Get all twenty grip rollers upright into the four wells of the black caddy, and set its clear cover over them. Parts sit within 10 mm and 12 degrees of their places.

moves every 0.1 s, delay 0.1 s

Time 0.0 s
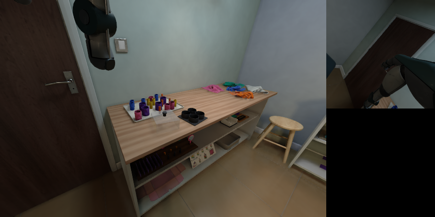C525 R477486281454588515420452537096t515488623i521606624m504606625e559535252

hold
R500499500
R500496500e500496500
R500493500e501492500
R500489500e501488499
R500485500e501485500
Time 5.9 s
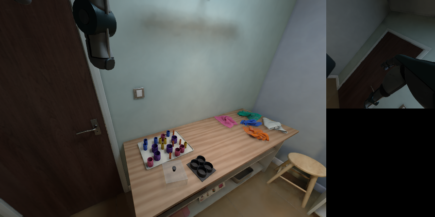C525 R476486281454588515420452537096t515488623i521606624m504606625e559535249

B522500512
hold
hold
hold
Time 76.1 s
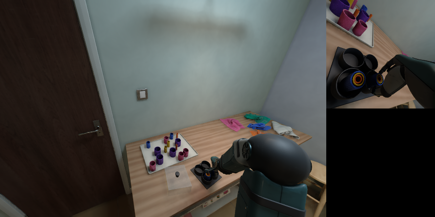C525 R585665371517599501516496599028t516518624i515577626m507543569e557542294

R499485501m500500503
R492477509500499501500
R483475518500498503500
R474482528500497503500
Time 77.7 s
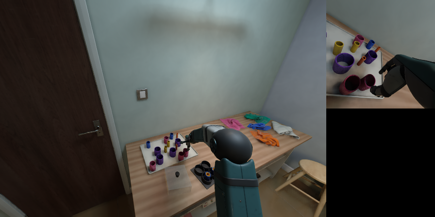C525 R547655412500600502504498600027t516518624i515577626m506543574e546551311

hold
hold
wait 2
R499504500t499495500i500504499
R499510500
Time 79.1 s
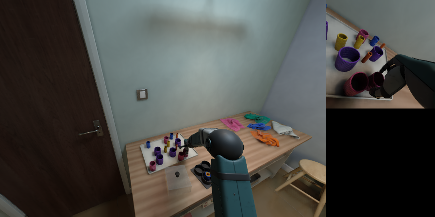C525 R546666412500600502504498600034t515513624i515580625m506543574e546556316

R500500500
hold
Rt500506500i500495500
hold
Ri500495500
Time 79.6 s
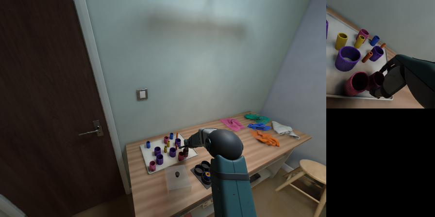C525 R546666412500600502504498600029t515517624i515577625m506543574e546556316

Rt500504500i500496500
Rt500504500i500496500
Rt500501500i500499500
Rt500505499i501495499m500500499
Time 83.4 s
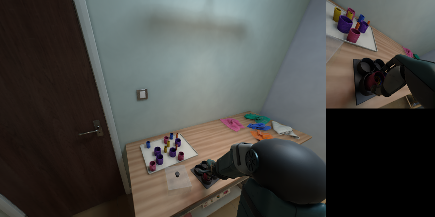C525 R571664363501600502529498596024t515520624i515574625m506544563e552538287

R500506499
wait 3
Rt500505499i500495499
Rt500499500i500499500
Rt500498500i500502500
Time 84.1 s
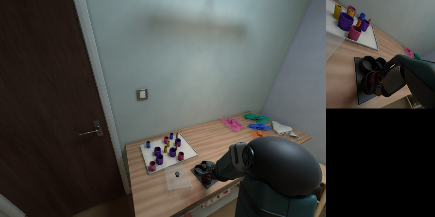C525 R571666363501600502529498596025t515519624i515574625m506544563e553539288

Rt500496500i500504500
Rt500495500i500506500m500499503
Rm500500506
Rm500500506
Rm500500506
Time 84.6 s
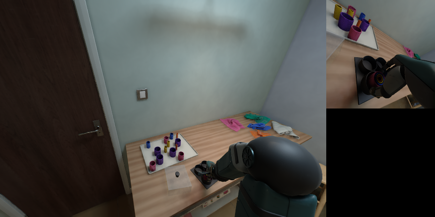C525 R571666363501600502529498596033t515514624i515580625m506544566e553539288

R500496500m500500505
R500488500m500500504
R496480506501499500500
R488475516501497501500
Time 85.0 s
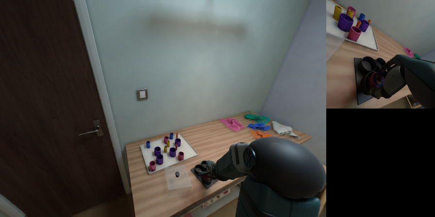C525 R571662363501600502529498596034t515513624i515581625m506544573e551537284

R479478528501496502500m500500501
R472486538501496503500
R469495543501496504500
R467499544501496504500
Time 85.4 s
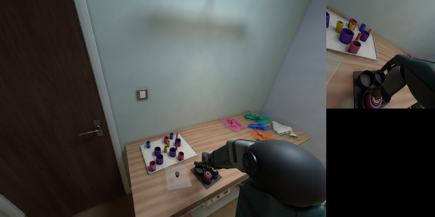C525 R562655376497600504523497597034t515513624i515581625m506544574e549539288

R466500543502497504500
R466500543502498504500
R466500544501498504500
R467500544501498504500
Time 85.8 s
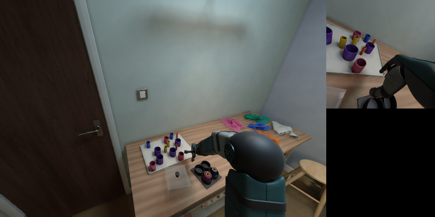C525 R548654394491599505519497598034t515513624i515581625m506544574e546544300

R467501543502499504500
R467501543502499505500
R467500544501500505500
R467500544501500504500
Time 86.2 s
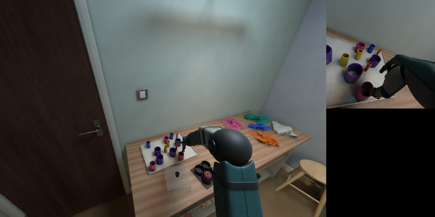C525 R534655413485599505518497598034t515513624i515581625m506544574e542552312

R468500543501500504500
R468500543501500504500
R468500543501501504500
R469501543501501505500
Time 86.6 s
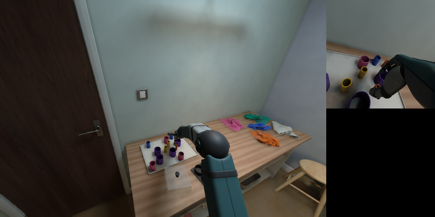C525 R522655429480598505518498598034t515513624i515581625m506544574e538561321

R472500538501501504500
R477500531501501503500
R484500522501501502500
R491500513
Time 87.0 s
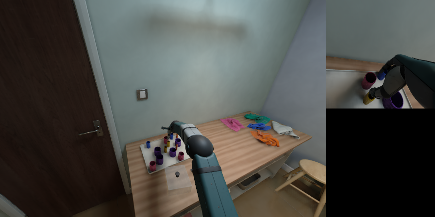C525 R510655447474596506519499598034t515513624i515581625m506544574e533577332

R496500506501500501500
hold
hold
hold
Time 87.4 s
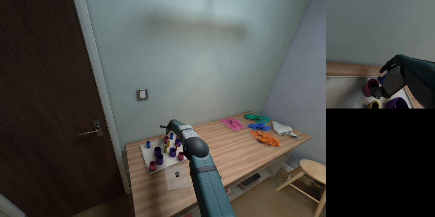C525 R508655449473596507519499598034t515513624i515581625m506544574e532579333

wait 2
R500506500
R500514499
R499521499
R499523500
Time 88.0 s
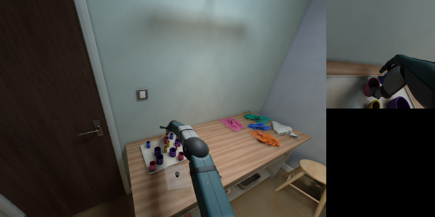C525 R508659449473596507519498598034t515513624i515581625m506544574e532581334

R500518500
R501512500
R501505500
R500502500
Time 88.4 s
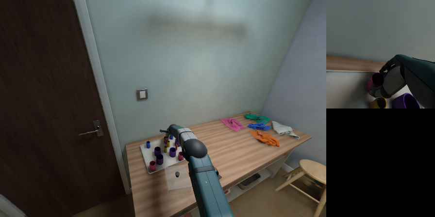C525 R508665449473596507519498598034t515513624i515581625m506544574e532583335

R500500500
hold
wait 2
Rt500505500i500495500
hold
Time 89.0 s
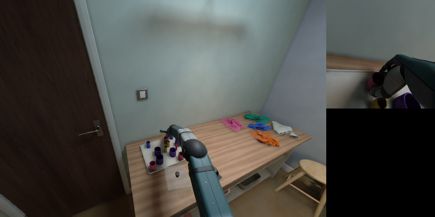C525 R508666449473596507519498598034t515513624i515581625m506544574e532584336

Rt500505500i500495500
Rt500504500i500495500
Rt500504500i500495500
Rt500499500i500499500
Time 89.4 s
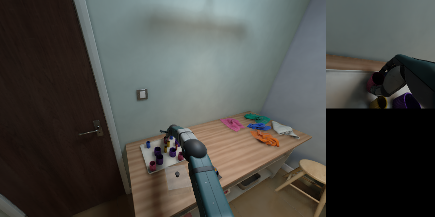C525 R508666449473596507519498598026t515518625i515574625m506544574e532584336

Rt500504499i500496499m500500499
Rt500508499i501493499m500500497
Rt500511498i501491498
Rt501510499m500500497
R500495500t501511498i501490498m500500497
R500488500m500500497
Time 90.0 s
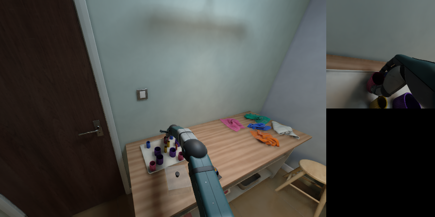C525 R508665449473596507519498598024t515519624i515573625m506544570e532583335

R500475500m500500497
R500460500m500500497
R507456493500501500500
R519463481500503500500m500500497
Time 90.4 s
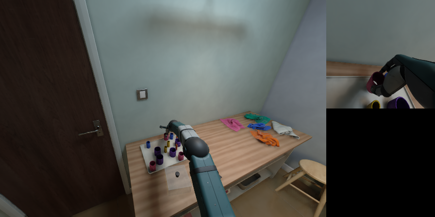C525 R509651448473596507520498598024t515520624i515573625m506544566e533576332

R530476470500504500500
R536488464500505500500
R538497461499505500500m500501498
R539500461499505500500
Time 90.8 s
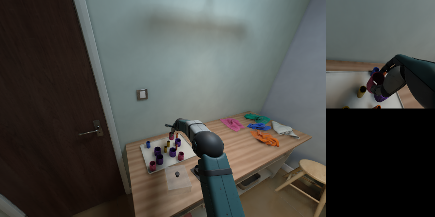C525 R521644436473596509526498597024t515520624i515573625m506544564e537563323

R540500461499506500500
R540500461499506500500
R540501461499507500500
R540501461499507500500
